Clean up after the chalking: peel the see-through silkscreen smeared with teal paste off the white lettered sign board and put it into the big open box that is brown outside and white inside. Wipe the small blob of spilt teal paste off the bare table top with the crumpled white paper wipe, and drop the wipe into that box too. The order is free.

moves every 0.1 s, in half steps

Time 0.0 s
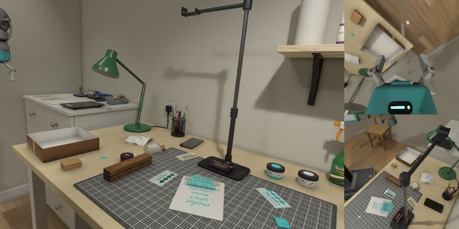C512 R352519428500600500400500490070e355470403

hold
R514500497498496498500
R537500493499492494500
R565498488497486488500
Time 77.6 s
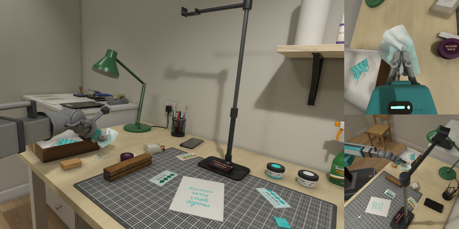C512 R431573453527556579582530450002e410545391

R500544500e502542500
R500544500e502544498
R500534500e502536498
R500518498e502518498
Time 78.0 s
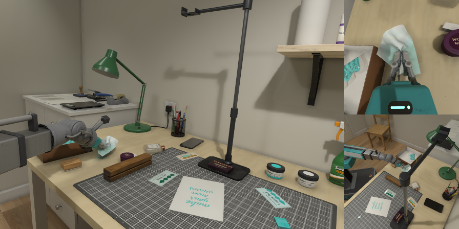C512 R431582453527555579582530450002e410554391

hold
hold
hold
hold
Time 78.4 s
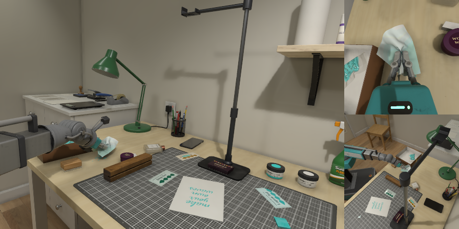C512 R431582453527556579582530450002e410555391

R498512502492498503500
R496524504483498506500
R485524511483500506500
R476516518487500505500
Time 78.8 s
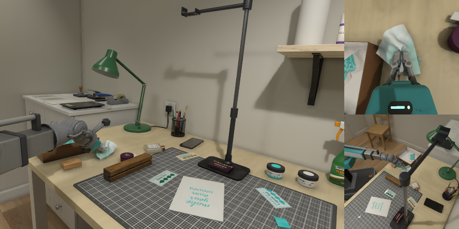C512 R429586454525564573581528448002e410555394

R476510518
R485506515496500502500
R497504516496500502500
R508502517496498502500
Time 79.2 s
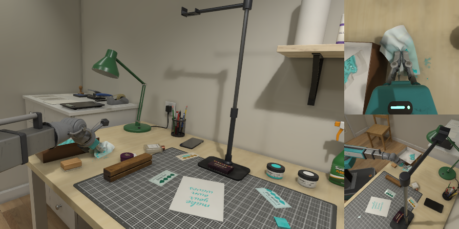C512 R427587458524567571581527447002e408555399

R506502501
R498500482
R485500470
R480500476
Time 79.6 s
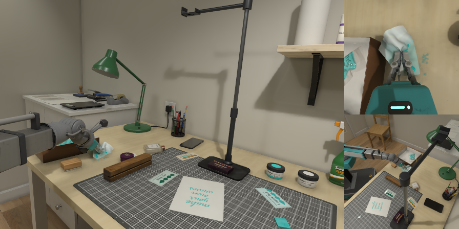C512 R425588454523567570581527448002e407555397

R490500499
R508500523
R519500530
R522500522
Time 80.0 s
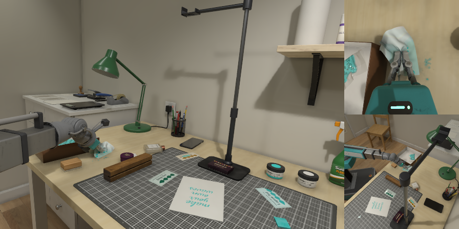C512 R427588458523567570581527448002e408555399

R510500499
R496500476
R483498466
R478500476
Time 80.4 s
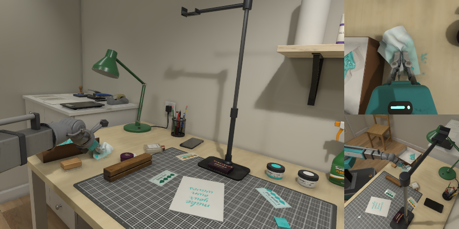C512 R426588454523567570581527448002e408555396

R490500499
R506500523
R519500530
R524500522
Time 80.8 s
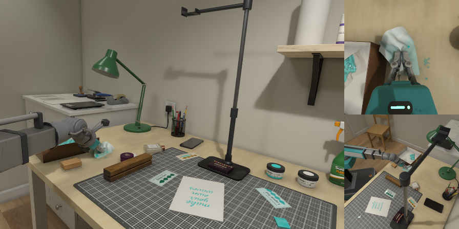C512 R427588458523567570581527448002e408555399

R512500499
R494500475
R481500466
R478500474
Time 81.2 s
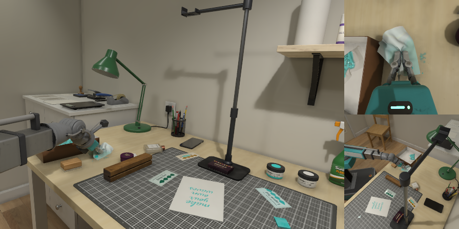C512 R426588453523567570581527448002e408555396

R490500499
R506500523
R519500532
R524500522
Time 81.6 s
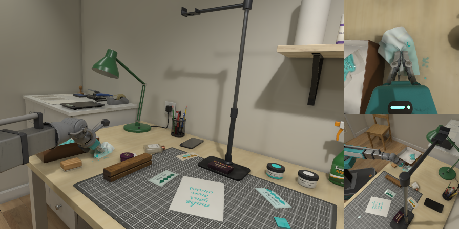C512 R428588457523567570581527448002e408555398

R512500499
R494500475
R481500466
R478500474
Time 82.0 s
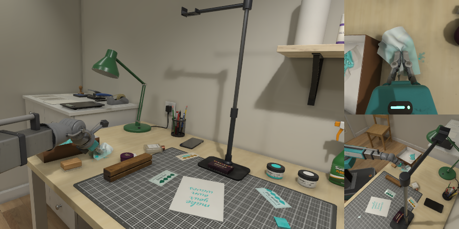C512 R426588453523567570581527448002e408555395

R490500499
R508500523
R521502532500500502500
R524500522
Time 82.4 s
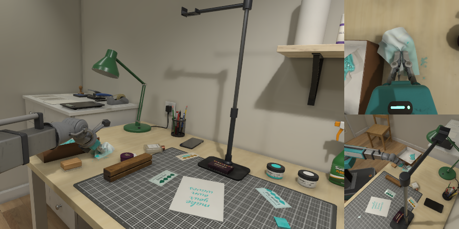C512 R428588457523568570581527448002e409555398

R512500499
R494500475
R483500466
R480500474
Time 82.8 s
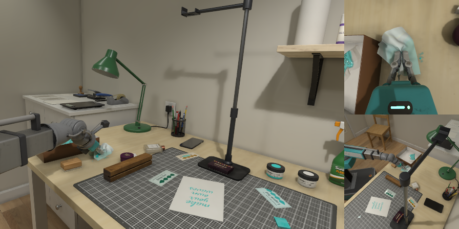C512 R427588452522568570581527448002e409555395

R492500499
R506500523
R519500532
R526500527
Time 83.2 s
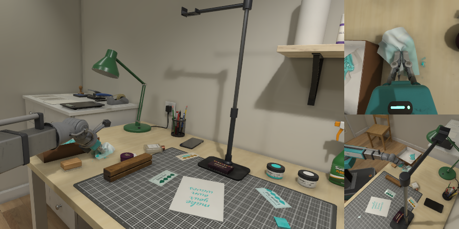C512 R429588456523568570581527448002e410555397

R517500514
R506500503
hold
hold
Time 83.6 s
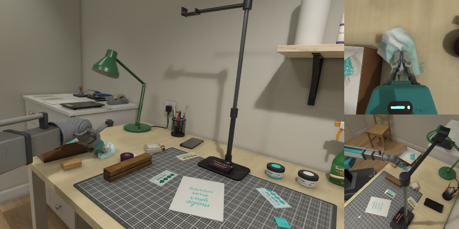C512 R430588457522568570581528448002e412555399

hold
hold
hold
R495500486
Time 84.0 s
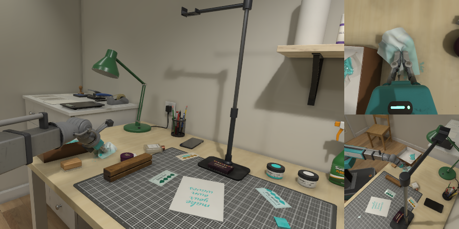C512 R430588457522568570581528448002e412555399

R491500471
R483500466
R480500474
R490500499
